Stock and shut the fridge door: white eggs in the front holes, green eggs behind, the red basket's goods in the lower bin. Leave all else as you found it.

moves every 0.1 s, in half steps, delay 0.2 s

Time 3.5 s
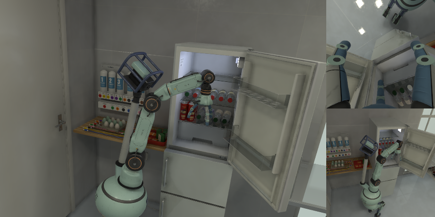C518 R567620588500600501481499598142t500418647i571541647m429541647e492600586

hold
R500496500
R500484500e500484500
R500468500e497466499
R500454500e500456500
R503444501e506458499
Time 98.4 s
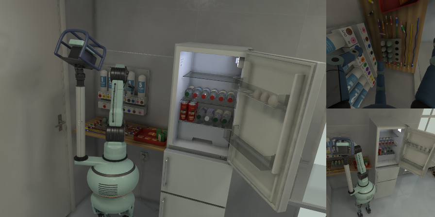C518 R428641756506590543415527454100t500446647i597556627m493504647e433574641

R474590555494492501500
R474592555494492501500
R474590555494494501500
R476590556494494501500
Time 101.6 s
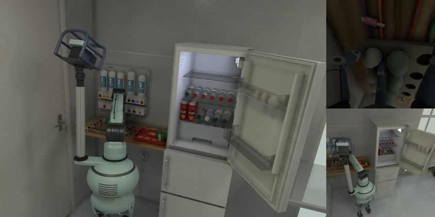C518 R414718793500596529422518439097t500452647i597556627m492505647e425623696

Rt500511499
Rt500513498m502493499
Rm503491496
Rt500512498m503491496
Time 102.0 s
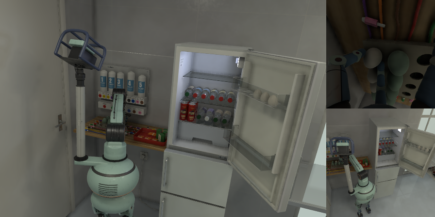C518 R414718793500596529422518440096t500454647i597556627m492506649e425623696

hold
hold
R497490499
R497474499
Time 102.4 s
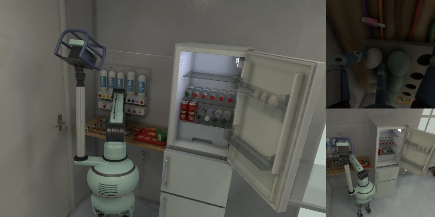C518 R414718793500596529422518440096t500454647i597556627m492506648e425623696

R498454501
R502440499
R502422499500502500500
R503408496
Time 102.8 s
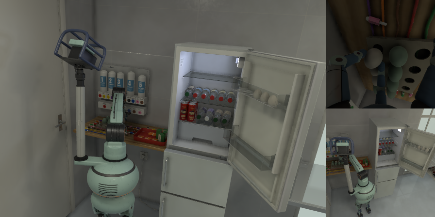C518 R414711793500596529422518439096t500456647i597556627m491507648e425620695

R506402486503502501500
R512400474503502501500
R518404460504504500500
R525410450506506499500
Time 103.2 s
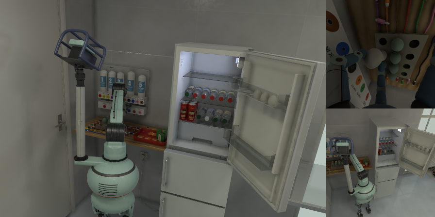C518 R415691791500595530422519441096t500456647i597556627m491507648e426611690

R526412443506506499500
R526414440506506499500
R527412442506508499500
R527412442506508499500
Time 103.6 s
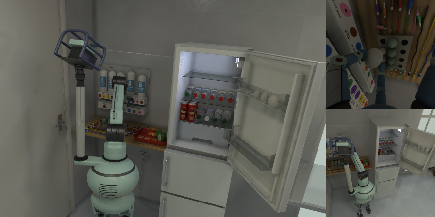C518 R420672780501594535419521445096t500456647i597556627m491507648e429595676

R526414440506506499500
R527416442505506497500
R527412442506508499500
R526412440506508499500
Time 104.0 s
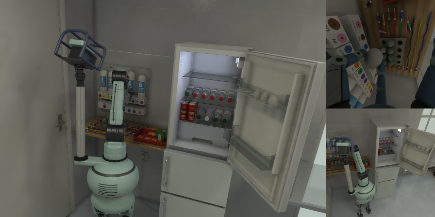C518 R426653767504592540417525451096t500456647i597556627m491507648e431582659

R526414440504506500500
R527414442504506500500
R527414442506508499500
R526414440508508498500
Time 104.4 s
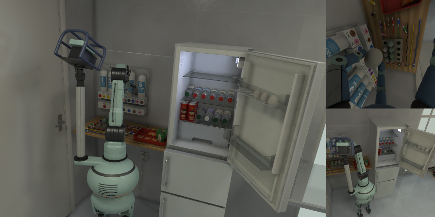C518 R432634754506590544414527456096t500456647i597556627m491507648e433575642

R526414440506506499500
R527412442506506499500
R528414444506508499500
R527414442506508499500
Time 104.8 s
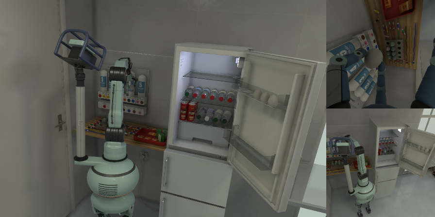C518 R438615742509587549412530462096t500456647i597556627m491507648e435571627

R526414440506508499500
R527414442506506499500
R527414442505506497500
R527414442505508497500
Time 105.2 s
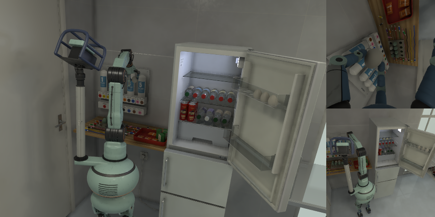C518 R444596729512584553410532469096t500456647i597556627m491508648e434570615

R526414440506508499500
R526414440506508499500
R526414440508508498500
R527416442508506498500
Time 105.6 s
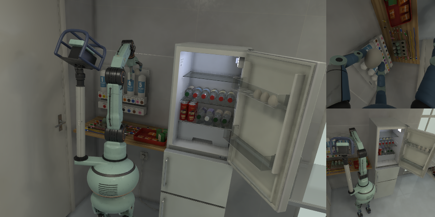C518 R451577716515581556409534475096t500456647i597556627m491508648e433570607

R527414442506506499500
R526416443506508499500
R527418447506508499500
R525422447506506499500
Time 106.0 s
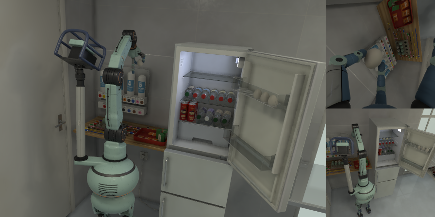C518 R457559704518578560408536482096t500456647i597556627m491508648e431570605

R520440459504506500500
R515456471504504500500
R508476485
hold
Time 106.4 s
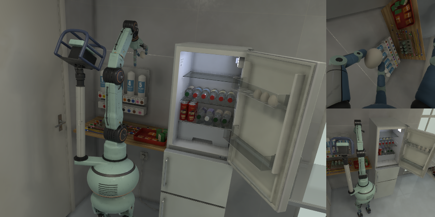C518 R461544694521575562408537487096t500456647i597556627m491508648e431570611

hold
hold
B498498499
B492494497
B484488493
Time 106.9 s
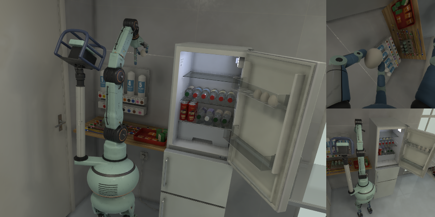C518 R462542692522575563408537488096t500456647i597556627m491508648e431570613

B476482489
B469477486
B463472484
B458469482
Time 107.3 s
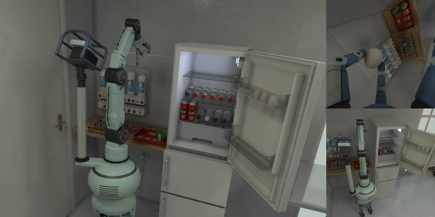C518 R468542686523575562408537490096t500456647i597556627m491508648e436570607

B455467481
B453466480
B453466480
B455467480
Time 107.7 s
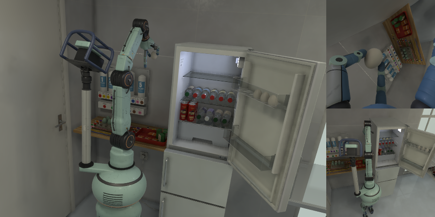C518 R484542666526575561407537494096t500456647i597556627m491508648e448570589

B458469482
B463473484
B470477487
B477482489
